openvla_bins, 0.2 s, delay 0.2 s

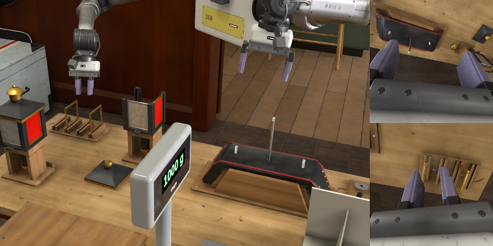R -343 -109 1632, -4 99 15, -100 -4 -1, 28. L 189 -126 1151, -14 90 40, -97 -20 11, 94. Base. Camera 1681, 2 -88 -48

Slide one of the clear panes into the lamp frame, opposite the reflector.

109 135 149 121 150 140 76 128 128 128 128 128 128 255 128 128 128
